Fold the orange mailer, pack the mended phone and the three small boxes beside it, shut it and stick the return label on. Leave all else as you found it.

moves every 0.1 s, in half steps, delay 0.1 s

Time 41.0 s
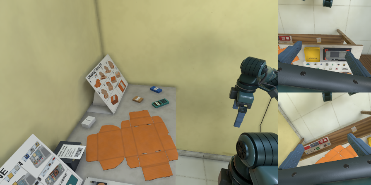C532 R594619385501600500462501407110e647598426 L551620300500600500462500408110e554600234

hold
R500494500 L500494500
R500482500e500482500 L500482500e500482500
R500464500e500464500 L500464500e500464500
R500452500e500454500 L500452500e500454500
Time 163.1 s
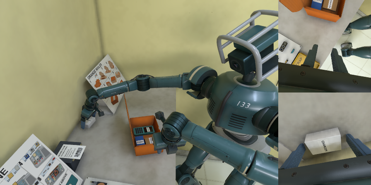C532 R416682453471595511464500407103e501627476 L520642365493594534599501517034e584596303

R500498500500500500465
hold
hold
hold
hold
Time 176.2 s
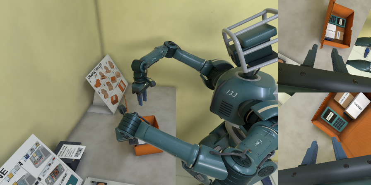C532 R500642452514599492440502420036e543589513 L488636379500581558598489515035e556605319

R478472545480556475500
R472474538477556476500
R468476532475556475500
R462482526477554478500
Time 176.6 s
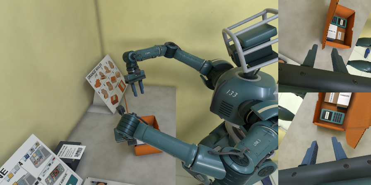C532 R495636459523593471416504446036e544592517 L488636378500581558598489515035e556605319

R439494506478550480500
R419506487480544486500
R422514475484532492500
R439514476488522497500
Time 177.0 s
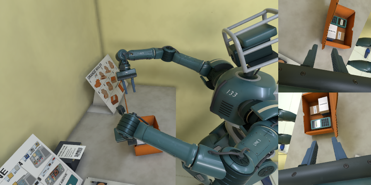C532 R482635460521584449403511478036e541597515 L488636378500581558598489515035e556605319

R467508485
hold
R498500499
R500500500500500500500
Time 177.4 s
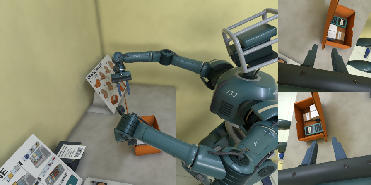C532 R476637457518581445402510484036e538600509 L488636378500581558598489515035e556605319

hold
R501502498500500500494 L499502502500500500494
R500512489 L498512510
R501524481501498498500e497502490 L499524519
R505534476 L499532523501500498500
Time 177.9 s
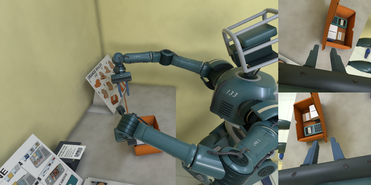C532 R476639455518581445402511483030e537601508 L487639381500581558598489515029e555606320

R508534475 L499534523
R509534478 L501534524
R505528481 L502530522e493504506
R504518489 L501516513
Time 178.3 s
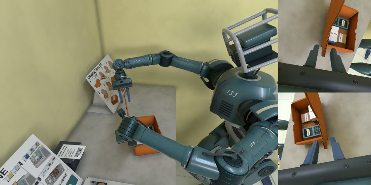C532 R477646450519581445402511483030e537603508 L487646386501581558598488515029e554609321

R502506494
hold
hold
R500500500500500500470 L500500500500500500470
hold
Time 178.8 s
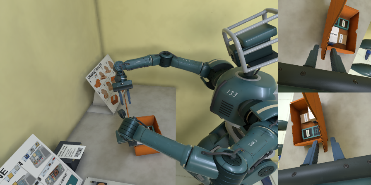C532 R478647449519581445402511483030e537603508 L487646386500581558598489515029e554608321

hold
hold
hold
hold
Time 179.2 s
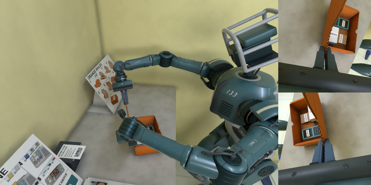C532 R478647449519581445402511483003e537603508 L487646386500581558598489515003e554608321

hold
hold
R504498501502516501500 L504500500498484499500
R508498501504534501500 L508500501496468499500
R513496501506548502500 L513498505494452500500
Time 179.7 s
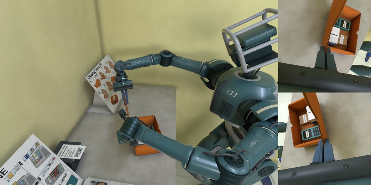C532 R478647450515582445401512491002e538603510 L488646386496582557597489523002e555608320

R515496500506558502500 L515498506492442499500
R517496496506562502500 L516498508492438499500
R517496494506562502500e538452534 L517498511493438497500
R518496492506562502500 L516498513492438499500
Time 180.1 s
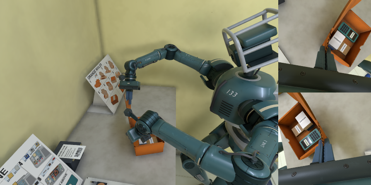C532 R482647449487585448408509538002e548594524 L491646388471584545575491565002e563601313

R519496490506562502500 L516498515492438499500
R520496488507562503500 L515500517492438499500
R519498486507562503500e514442475 L515502517492438499500e484448541
R522500483506560507500e509444465 L519504518490438503500
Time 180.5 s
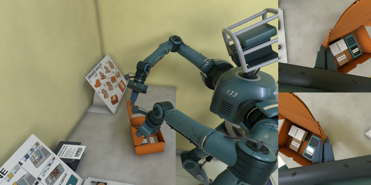C532 R486647448466586462431505572002e552585524 L494646391455585526543495590002e563594315

R526504484503560508500e504448457 L520506521491438505500
R527506485502560512500e493472463 L523510522494440509500
R530512484499558513500e479504472 L525516523496442511500
R533520487493548517500e475520482 L530524523500452517500
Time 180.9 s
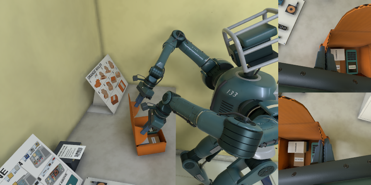C532 R491648445446583483470500595002e553575517 L499646395443582499498500600002e558584326

R536530491490536520500e478520485 L535534520501464520500
R538538496491520518500e482520491 L539544515504482517500
R535546499491506512500e485526500 L536550512504496512500
R526548500495498507500 L529552509503502508500
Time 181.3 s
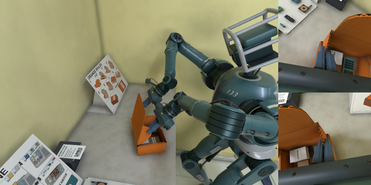C532 R499652445428569492493503600003e549579514 L506651398429568485476497597003e552582339

R518544498496496505500 L520548508502504505500
R513544499498494506500 L517546507500506504500
R511542500500494506500e483544510 L515544506500506504500
R509540499500494506500e482554512 L513544505498506506500
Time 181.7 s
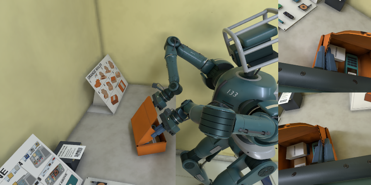C532 R503658445422561489490505599003e546586516 L510657398422561485478495597002e549586343

R504538500502494507500 L509540504497506503500
R501528498 L506530502498506499500
R499518497
L501514503
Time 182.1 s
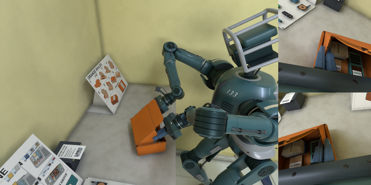C532 R504662446418557487488505599002e544592516 L511661398418556486480496598002e547589345

hold
L499512502501504492518
hold
R496510499502498494500
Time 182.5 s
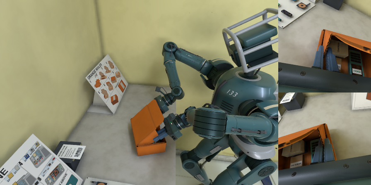C532 R504662445419557487488505599002e544592516 L512662399419557487481496598012e547589345

L497502501
L502498501
L516486502
L532472502
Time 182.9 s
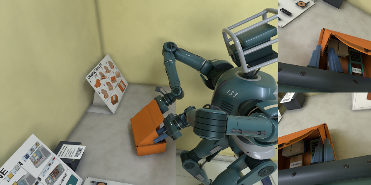C532 R504662445419557487487505599002e544592517 L513661399420559487481496598020e547588344

L541466488500500494500
L535462471499502487500e536460458
L502452458496504477500e555456427
L463442457497504469500e563466415
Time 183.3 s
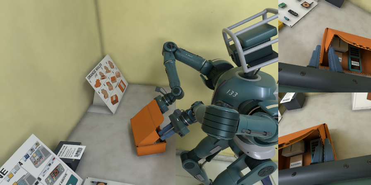C532 R504662445419557487487505599002e544592517 L520654395424564488483498598020e551583340

L429436472503502465500e552476439
L408438498505502465500
L401472532506500464500
L408516558506500464500
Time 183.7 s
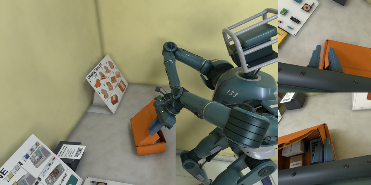C532 R504662445419557487487505599002e544592517 L504641392442581491484500599020e561578328

L416544572506500464500
L424554573504500467500
L442548561504502474500
L459538544503502482500
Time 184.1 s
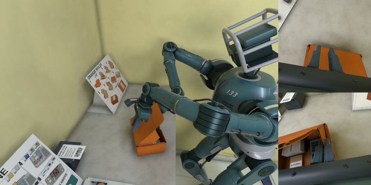C532 R504662445419557487487504599002e544592516 L487649406465594494484500599020e548586345

L478522523501500492500
hold
hold
hold
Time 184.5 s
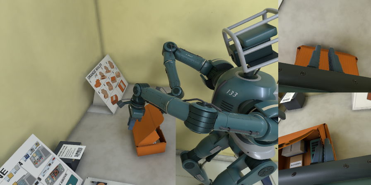C532 R504662445419557487487505599002e544592517 L483653411471596495484500599020e543592354

L498502499
hold
L497510501501500498540
L498528506499500497540
L498540510500500496540
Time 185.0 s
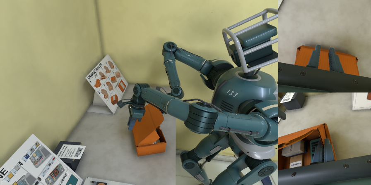C532 R504662445419557487487505599002e544592517 L483654411471596496484500599026e543592354

L497546512501500496540
L497544507501498496540
L500544506501498498540
L500538504500500500538
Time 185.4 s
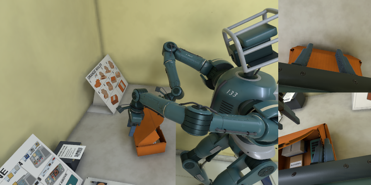C532 R504662445419557487487505599002e544592517 L482664413474597496483500599067e541598357

L502536501
L502532501
L504530501
L502524501
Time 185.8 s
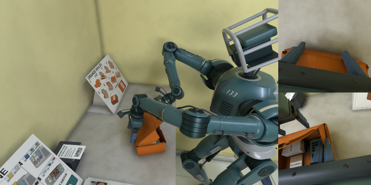C532 R504662445419557487487505599002e544592517 L483670413474596496483500599098e541601358

hold
hold
L504506500
hold
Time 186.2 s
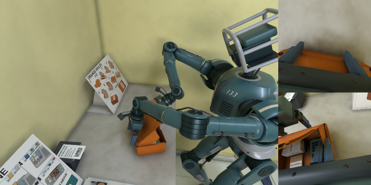C532 R504662445419557487487505599002e544592517 L482672413473596496483499599100e540602357

hold
R498510499502500494518
hold
hold
hold
